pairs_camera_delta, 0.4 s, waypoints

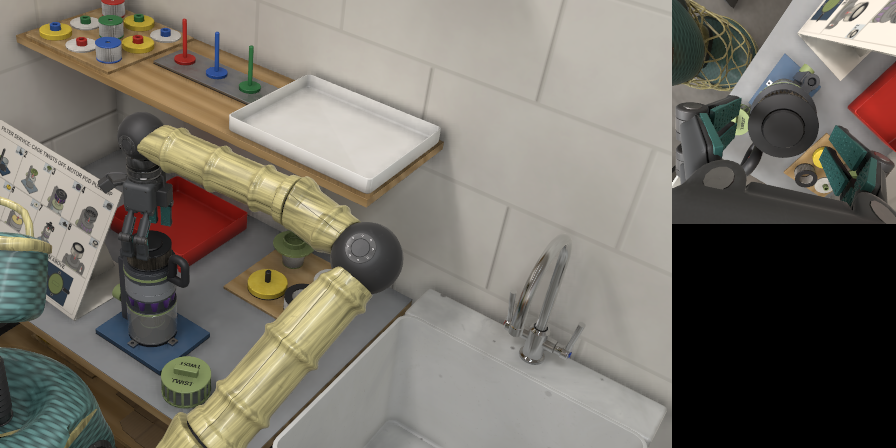R -369 28 1617, -9 81 58, 21 -55 80, 106. Base. Camera 1261, 10 -81 -58

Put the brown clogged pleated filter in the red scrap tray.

position x=-1 y=+21 z=+15 grip=-3 | base forward=+0 left=+0 turn_left=+0.0
